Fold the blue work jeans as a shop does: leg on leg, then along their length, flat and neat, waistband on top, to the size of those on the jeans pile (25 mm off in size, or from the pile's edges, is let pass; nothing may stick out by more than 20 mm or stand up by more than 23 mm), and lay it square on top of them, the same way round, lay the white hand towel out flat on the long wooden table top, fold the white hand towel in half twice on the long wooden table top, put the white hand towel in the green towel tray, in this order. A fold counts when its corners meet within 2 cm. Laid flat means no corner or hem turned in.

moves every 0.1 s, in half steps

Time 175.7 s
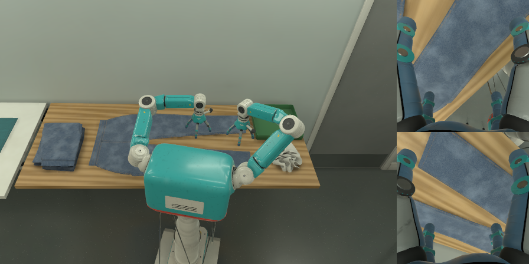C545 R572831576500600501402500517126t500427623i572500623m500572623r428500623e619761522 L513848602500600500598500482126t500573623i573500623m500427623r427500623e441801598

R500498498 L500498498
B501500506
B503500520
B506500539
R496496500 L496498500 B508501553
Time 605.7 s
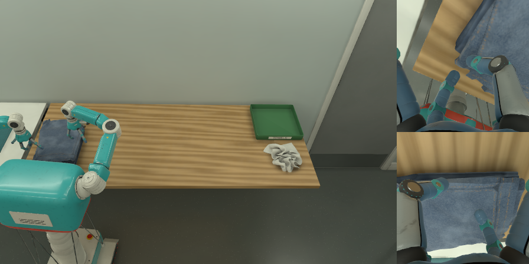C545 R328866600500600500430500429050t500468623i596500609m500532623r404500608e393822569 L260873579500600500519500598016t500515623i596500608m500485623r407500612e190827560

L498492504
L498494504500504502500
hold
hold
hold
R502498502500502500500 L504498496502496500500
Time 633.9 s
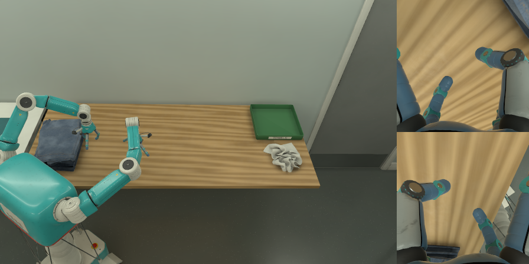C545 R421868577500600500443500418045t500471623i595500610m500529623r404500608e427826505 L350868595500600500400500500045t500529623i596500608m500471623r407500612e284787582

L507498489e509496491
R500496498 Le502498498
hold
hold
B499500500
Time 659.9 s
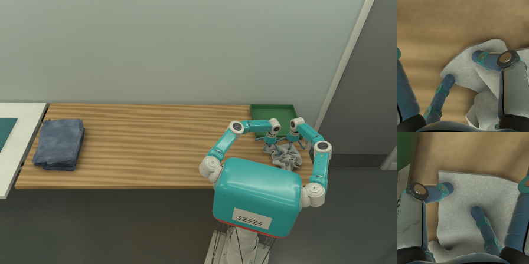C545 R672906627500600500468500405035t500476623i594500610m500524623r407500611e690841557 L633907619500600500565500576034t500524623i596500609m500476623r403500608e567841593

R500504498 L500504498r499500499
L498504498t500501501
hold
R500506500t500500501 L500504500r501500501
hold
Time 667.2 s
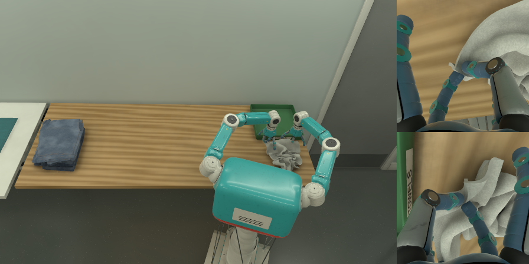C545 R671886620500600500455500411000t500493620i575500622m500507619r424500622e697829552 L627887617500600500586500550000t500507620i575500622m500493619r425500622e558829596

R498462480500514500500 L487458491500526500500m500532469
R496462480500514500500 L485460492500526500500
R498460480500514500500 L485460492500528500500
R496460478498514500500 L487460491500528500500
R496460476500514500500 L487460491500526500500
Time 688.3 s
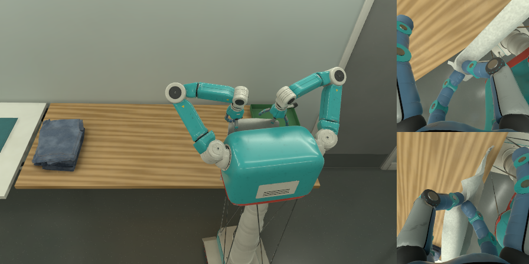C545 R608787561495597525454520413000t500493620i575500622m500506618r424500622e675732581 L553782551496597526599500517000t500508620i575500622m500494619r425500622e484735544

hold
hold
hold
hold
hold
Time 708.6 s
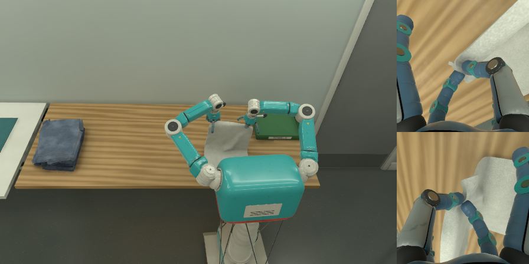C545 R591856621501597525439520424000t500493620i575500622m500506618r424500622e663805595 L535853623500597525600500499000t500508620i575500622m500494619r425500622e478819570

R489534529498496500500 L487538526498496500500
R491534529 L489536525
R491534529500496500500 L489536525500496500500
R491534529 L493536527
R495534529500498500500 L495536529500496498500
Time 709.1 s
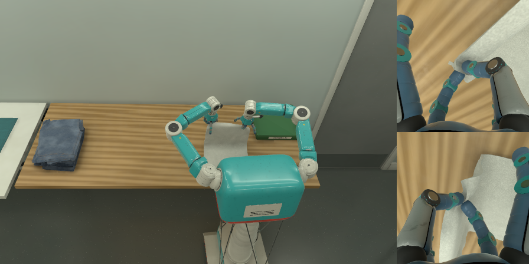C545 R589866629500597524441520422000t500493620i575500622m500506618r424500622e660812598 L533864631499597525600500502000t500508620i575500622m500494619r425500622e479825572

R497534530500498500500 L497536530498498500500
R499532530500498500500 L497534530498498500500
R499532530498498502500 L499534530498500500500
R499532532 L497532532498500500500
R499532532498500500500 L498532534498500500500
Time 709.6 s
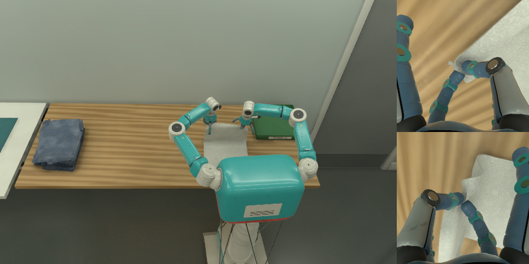C545 R588875637499597523442518420000t500493620i575500622m500506618r424500622e657819600 L533873639499597522600500503000t500508620i575500622m500494619r425500622e483830576

R499532532498500498500 L498532534498500500500
R499532532498500498500 L500532534498500500500
R500532534498500500500 L500532534498500500500
R500530534498500500500 L498532534498500500500
R500530534498500500500 L498532534498500500500
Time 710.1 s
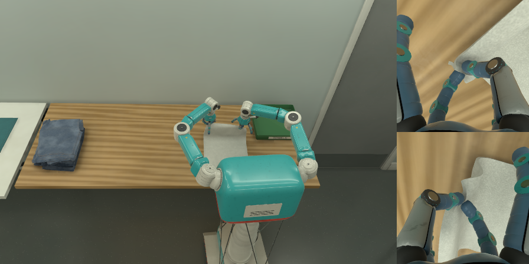C545 R588885647500598520442516420000t500493620i575500622m500506618r424500622e653826602 L532883650499598519600500503000t500508620i575500622m500494619r425500622e489836581

R497532532498500500500 L498532534
R499532532 L500532534500500500500
R500532534 L499532532500500500500
R500530534500500500500 L499532532498500500500
R499530532 L499532530
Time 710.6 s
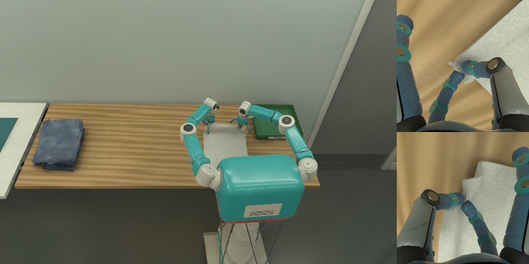C545 R588895657500598518442515420000t500493620i575500622m500506618r424500622e645835602 L532893660499598518600500503000t500508620i575500622m500494619r425500622e498841585

R499526530500500500500 L499530528
R499522524 L499524524500500500500
R498516518500500500500 L498518520
R499510514 L499512514
R501506508 L499506506
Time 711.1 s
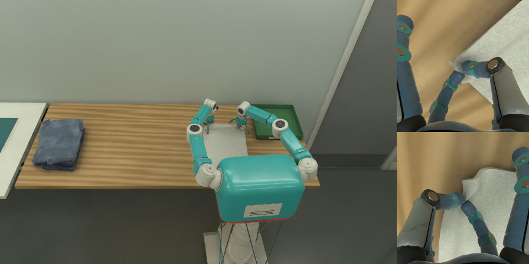C545 R588900663500598517442514420000t500493620i575500622m500506618r424500622e637841600 L532899665500598517600500503000t500508620i575500622m500494619r425500622e508844588

R500502502 L500502502
R502498500500500500500
hold
hold
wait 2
R500498498 L500500498498500500500
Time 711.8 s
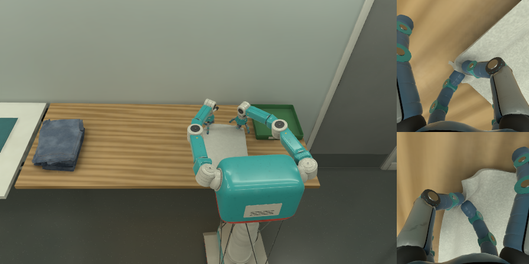C545 R588901663500598517442514420000t500493620i575500622m500506618r424500622e636842600 L532899666500598518600500503000t500508620i575500622m500494619r425500622e509845588

R500500500498500500500 L500504498
R500504500496500500500 L502510500496500500500
R500506500496500500500 L500514500496498498500
L500510500496498498500
R500500498498500498500 L500506498498500500500
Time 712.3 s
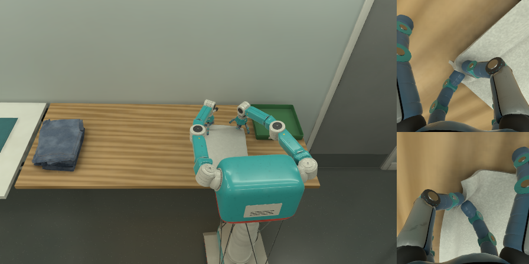C545 R588903664499599515442512419000t500493620i575500622m500506618r424500622e633844598 L532903666500599514600499504000t500508620i575500622m500494619r425500622e513846588

L502502498
L500500498
hold
hold
hold
R502496500t500523481i501500500m500470471 L498494498t500477481i501500500m500531471r499500500
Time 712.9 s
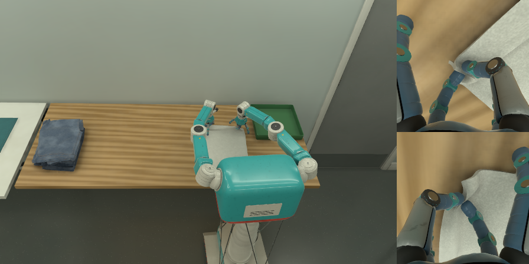C545 R588903663500599514442511419000t500493620i575500622m500506618r424500622e630844597 L532903666500599514600500503000t500508620i575500622m500494619r425500622e514847588

R504496500t500516489i507500497m500478483r494500497 Lt500484488i506500497m500522482r493500497
R504496500t500500498i514500492m500498498r486500492 L496494498t500500499i514500492m500502498r486500492
R506496499t500490503i519500488m500511504r485500491 Lt500509503i518500489m500489504r481500488
R506496499t500485503m500517504r489500493 L496494496t500515503m500482504
R506494499500500502500m500516505r492500493 L496494496t500512503i509500493m500485504r491500493
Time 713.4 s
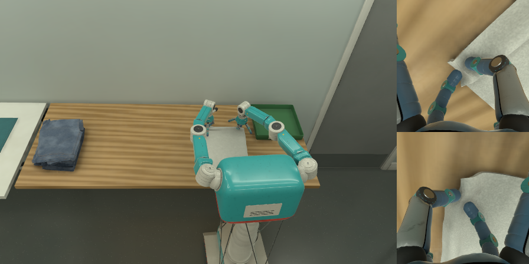C545 R589903664500599514442511419010t500487621i591500613m500510620r411500615e632844598 L531903666500599514600500503010t500513621i591500613m500489621r409500613e513846588

R504494500t500490501m500512502r494500495 L496496498t500510501m500488502
R504494500t500497500m500505501r497500497 L496496498t500503500m500496500
R502496498t500495500i501500499m500505500r497500497 L498494498t500505500m500494500
R504494498t500497500r498500498 L496494498m500496500
hold
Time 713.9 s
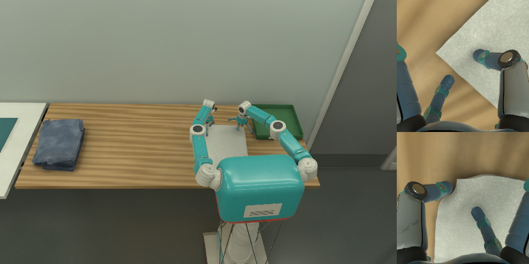C545 R589902664499599514442511419038t500474623i596500609m500525623r405500610e634843599 L530902666500599514600500503038t500526623i595500610m500474623r404500609e512846588

R502496500 L500496498
Rm500501500
hold
hold
R500492498 L500492498
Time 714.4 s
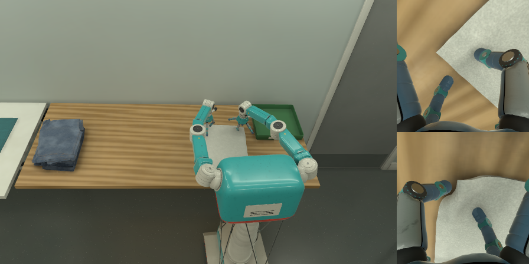C545 R590902664499599514442511419042t500473623i596500608m500528623r404500609e634843599 L530902666500599514600500503042t500528623i595500610m500472623r404500608e512846588

R500488498 L500486496
R502480496 L502480496
R502474496 L501474494498502500500
R502468496500500498500 L501466492
R499466492 L499462490500500500500
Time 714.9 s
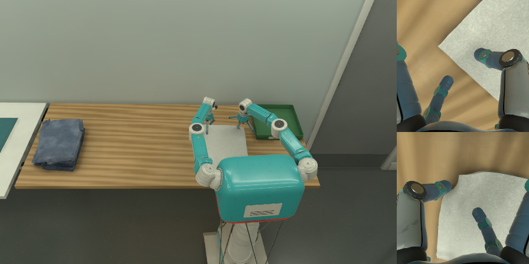C545 R590896664500599514442511419042t500473623i596500608m500528623r404500609e635840599 L530896665500599513600500503042t500528623i595500610m500472623r404500608e511843588

R499464490 L499462488
R501466492 L501466488
R501472492 L501470488
R499476492 L501476488
R501482494 L501482490
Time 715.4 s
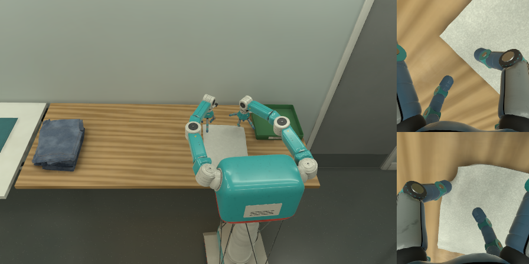C545 R590889662500599514442512419042t500473623i596500608m500528623r404500609e638835600 L530889662500599513600500503042t500528623i595500610m500472623r404500608e506839587

R502488496 L503486492
hold
R500496498
hold
hold
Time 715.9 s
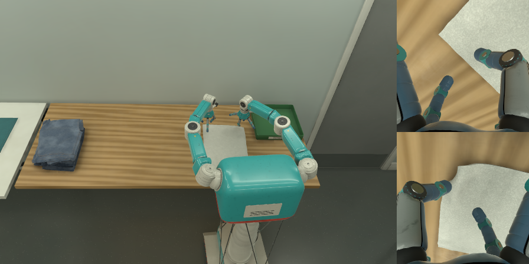C545 R590888662500599514442511419042t500473623i596500608m500528623r404500609e638835600 L530888662500599513600500503042t500528623i595500610m500472623r404500608e505839587

hold
hold
hold
hold
hold
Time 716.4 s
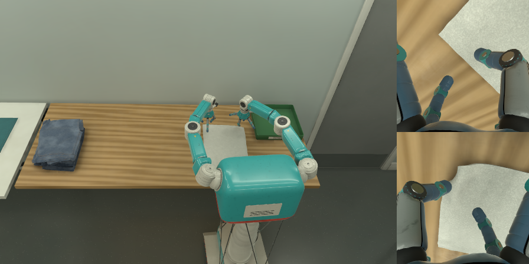C545 R590888662500599514442511419042t500473623i596500608m500528623r404500609e638835600 L530888662500599513600500503042t500528623i595500610m500472623r404500608e505839587

hold
hold
hold
hold
hold
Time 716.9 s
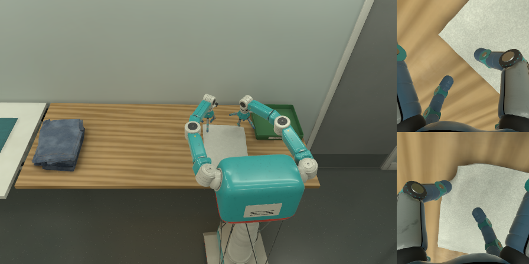C545 R590888662500599514442511419042t500473623i596500608m500528623r404500609e638835600 L530888662500599513600500503042t500528623i595500610m500472623r404500608e505839587

hold
hold
hold
hold
hold
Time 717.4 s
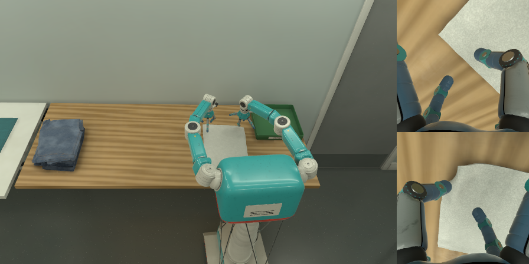C545 R590888662500599514442511419042t500473623i596500608m500528623r404500609e638835600 L530888662500599513600500503042t500528623i595500610m500472623r404500608e505839587

R502496498500504502500
R502496498498508504500
R502498496499512506500
R504498496499516510500
R506500497499522512500
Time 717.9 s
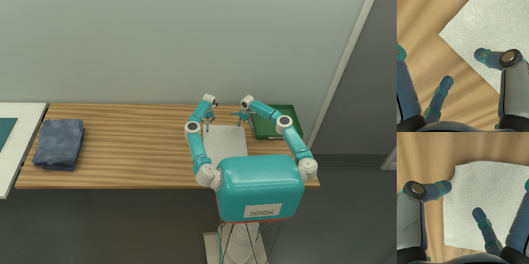C545 R590888662495599513433507426042t500473623i596500608m500528623r404500609e641834601 L530888662500599513600500503042t500528623i595500610m500472623r404500608e505839587

R508502497497526514500
R506502495497528514500
R506502497497528514500
R508504497497526514500
R508506497498526516500
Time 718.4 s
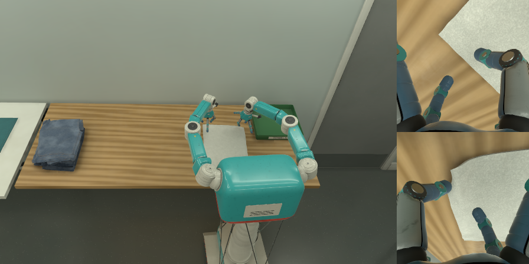C545 R592890661486598513417495445042t500473623i596500608m500528623r404500609e650835603 L530888662500599513600500503042t500528623i595500610m500472623r404500608e505839587

R508508497498528516500
R508508497497528514500
R508508497497528514500
R508508497497528514500
R508514497493526515500
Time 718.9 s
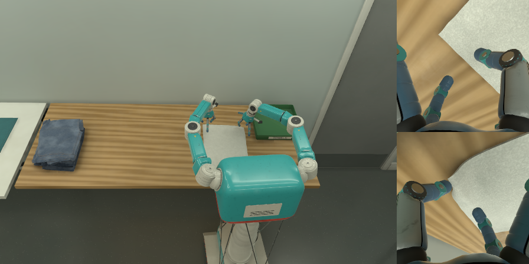C545 R594893661476596516407482469042t500473623i596500608m500528623r404500609e659837604 L530888662500599513600500503042t500528623i595500610m500472623r404500608e505839587

R508516499492524515500
R508522501492524515500
R510526499492522515500
R508524499491518513500
R506518499493514509500
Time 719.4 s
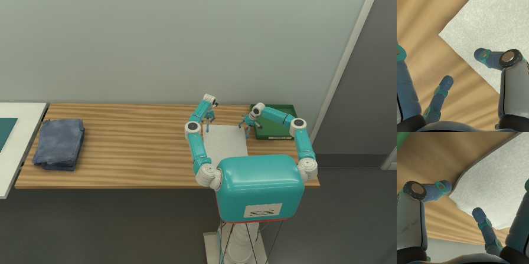C545 R595900662467593514406468489042t500473623i596500608m500528623r404500609e665842604 L530888662500599513600500503042t500528623i595500610m500472623r404500608e505839587

R504512500495510507500
R502508498496508504500
hold
hold
hold
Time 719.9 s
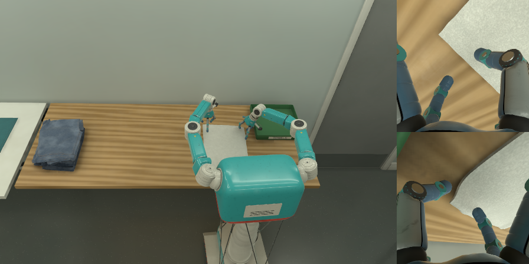C545 R596901662465593513406465495042t500473623i596500608m500528623r404500609e666844604 L530888662500599513600500503042t500528623i595500610m500472623r404500608e505839587

R500494498t500503499m500495498
R498492496500500496500t500511496i497500503m500484494r503500502
R493488495499500492500t500504499i499500500m500494498r500500501
R491488493499500488500t500510496i497500502m500485494r503500502
R489488491499500486500t500496502i501500499m500506503r498500498
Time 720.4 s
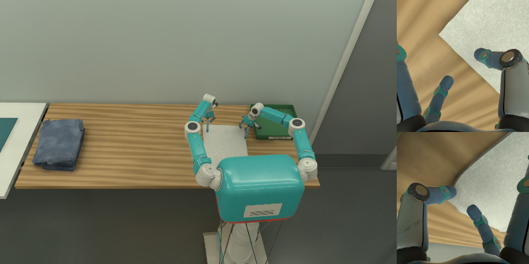C545 R594900661471595512404472495019t500482620i592500612m500514619r406500610e663842604 L530888662500599513600500503042t500528623i595500610m500472623r404500608e505839587

R487490491498500484500
R485492492498500484500t500494503i505500495r498500499
R485496492498500484500i503500497
R485498493498502482500i503500497r499500500
R485500493498502482500i502500498
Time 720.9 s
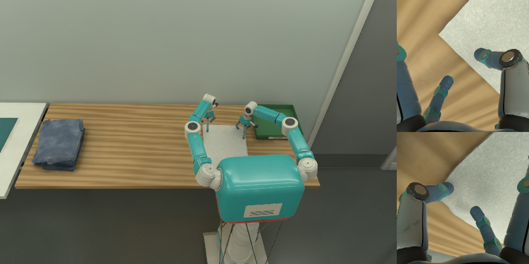C545 R591900659486599510401487496034t500476623i594500611m500523623r404500608e652840603 L530888662500599513600500503042t500528623i595500610m500472623r404500608e505839587

R483506494496500484500i502500498
R485512495497500486500
R488514497499500486500i502500498
R492510497499500488500i502500498
R494506497499500492500i502500498
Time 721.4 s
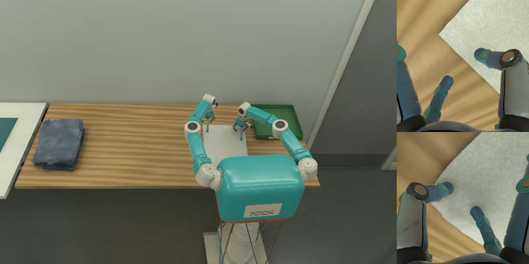C545 R588903658498600507400498496035t500476623i592500612m500524623r405500609e637842600 L530888662500599513600500503042t500528623i595500610m500472623r404500608e505839587

R496504496i502500498
Ri502500498
Ri502500498
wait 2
R500498498
R500502498
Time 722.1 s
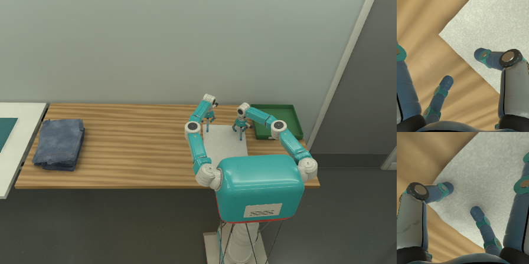C545 R587904658499600507400499496035t500476623i590500614m500524623r405500609e635843599 L530888662500599513600500503042t500528623i595500610m500472623r404500608e505839587

R500504498
R500504500
R502504500
R502504498
R502504498
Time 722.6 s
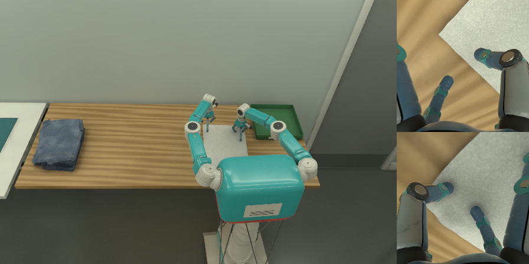C545 R587906658499600507400499496034t500476623i590500614m500524623r405500609e635844599 L530888662500599513600500503042t500528623i595500610m500472623r404500608e505839587

R500504498
R500506498
hold
Rm500501501
L500498500
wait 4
Rt500503499i506500495m500495499r499500499
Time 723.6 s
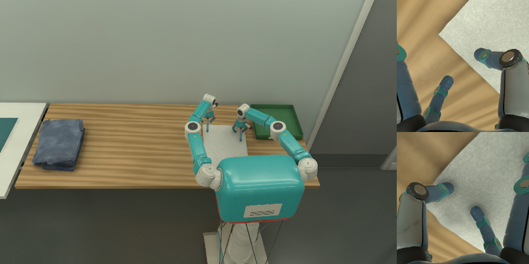C545 R587906658499600507400499496035t500476623i590500614m500524623r405500609e634845599 L530888662500599513600500503042t500528623i595500610m500472623r404500608e505839587

Rt500510496i504500497m500485494r501500501
Rt500516492i501500499m500477488r504500503
Rt500515493i496500503m500479489r506500505
Rt500506498i494500505m500491496r506500504
R500498498t500499503m500501503r505500504
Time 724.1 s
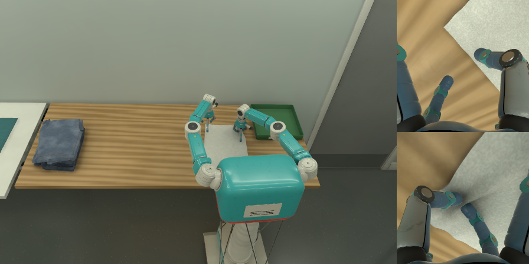C545 R587907658499600507400499496003t500490617i591500613m500506616r410500614e634845599 L530888662500599513600500503042t500528623i595500610m500472623r404500608e505839587

R500500500t500497503i495500504m500504503r506500504
R500502500t500498503i495500504m500504504r506500504
R500504500t500499502i496500503m500502503r502500501
Ri498500501m500502503
Rt500498502i499500500
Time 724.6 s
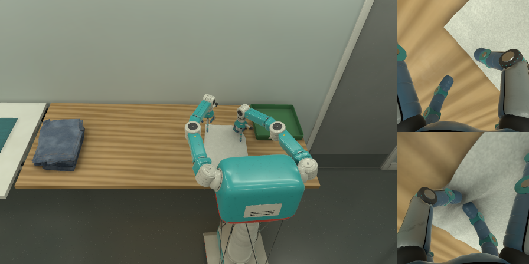C545 R587907658499600507400499496006t500489620i590500614m500509620r416500618e634845599 L530888661500599513600500503042t500528623i595500610m500472623r404500608e505839587

Ri501500499m500503502r498500498
Rt500496502m500504502r497500498
Rt500494503i504500497m500507503r494500496
Rt500491503i505500496m500510503r491500494
R500504498t500490503i506500495m500511503r492500493
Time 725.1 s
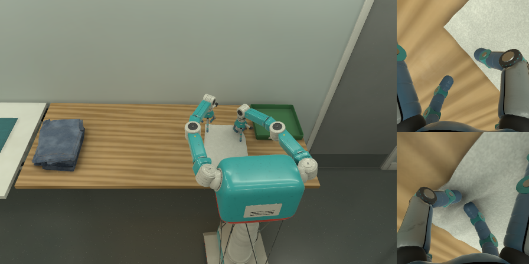C545 R587907658499600507400499496011t500487620i592500612m500512620r408500612e633845599 L530888662500599513600500503042t500528623i595500610m500472623r404500608e505839587

R502504498t500490503i504500497m500512503
Rt500490503i503500497m500511503r497500497
Rt500490503m500510503
Rt500491503m500510503r499500500
Rt500500501m500499500
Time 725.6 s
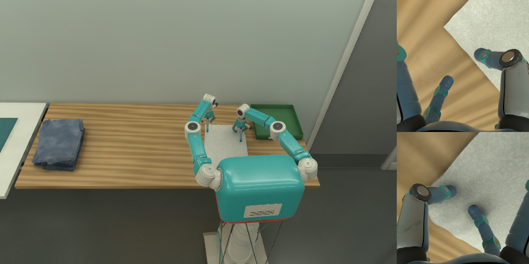C545 R587907658499600507400499496026t500480622i596500609m500519622r403500608e634845599 L530888662500599513600500503042t500528623i595500610m500472623r404500608e505839587

Rt500511496i497500503m500484493r503500503
R500506498t500521489i495500504m500471482r505500504
R500504498t500523485i495500504m500468476r506500505
Rt500517489i495500504m500477482r505500504
R500500498t500514491i495500504m500480486r505500504
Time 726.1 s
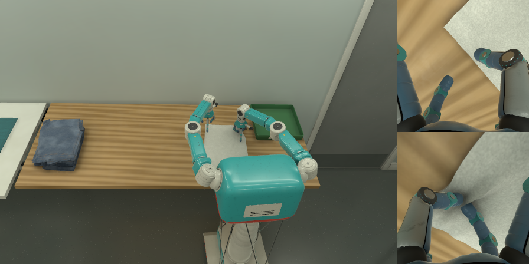C545 R587907658499600507400499496001t500492618i592500612m500506616r410500614e634845599 L530888662500599513600500503042t500528623i595500610m500472623r404500608e505839587

Rt500512493i495500504m500482488r505500504
R500502498t500511494i495500504m500485491r506500504
R500504498t500508497i495500504m500490496
Rt500505499i495500504m500495499
Rt500504499i496500503m500496499r499500500
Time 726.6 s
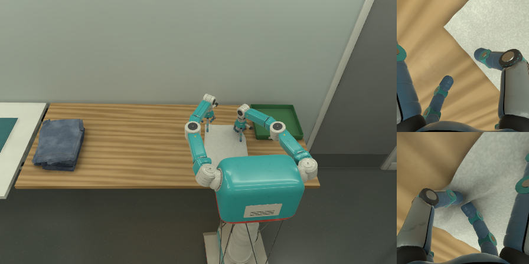C545 R587907658499600507400499496002t500491620i590500614m500506619r416500618e634845599 L530888662500599513600500503042t500528623i595500610m500472623r404500608e505839587

Rt500500501i501500499m500500501r494500496
Rt500499501i506500495m500503502r489500491
R500506498t500503499i504500497m500497499r494500495
R500504498t500507497i500500499m500491495r501500500
Rt500508496i496500503m500489494r505500504
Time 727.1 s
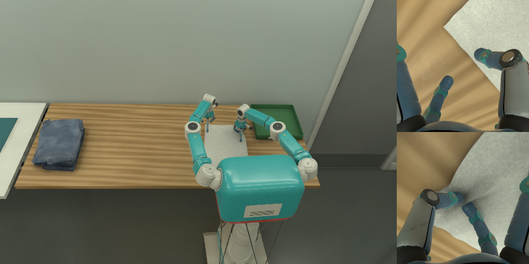C545 R587907658499600507400499496002t500492620i592500612m500507619r410500613e634845599 L530888662500599513600500503042t500528623i595500610m500472623r404500608e505839587

Rt500514491i495500504m500481487r506500504
Rt500519487i495500504m500475480r506500504
Rt500523481i495500504m500470471r506500504
Rt500524480m500469470r506500503
Ri495500503m500468469r506500503
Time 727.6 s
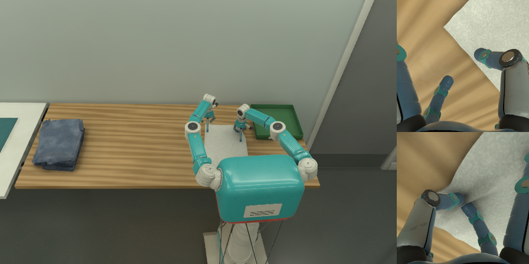C545 R587907658499600507400499496000t500493620i590500614m500507619r419500619e634845599 L530888662500599513600500503042t500528623i595500610m500472623r404500608e505839587

R500506498t500524480r505500503
Ri495500503r504500502
Ri494500504
Rr503500501
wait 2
R500496498
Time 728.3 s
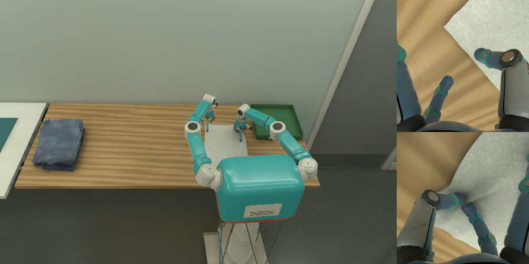C545 R587907658499600507400499496000t500493620i589500615m500507619r425500622e634845599 L530888662500599513600500503042t500528623i595500610m500472623r404500608e505839587

R500494498
R498488498502500498500i494500504
R500478496i494500504
R499470494504502498500
R499464494504502500500
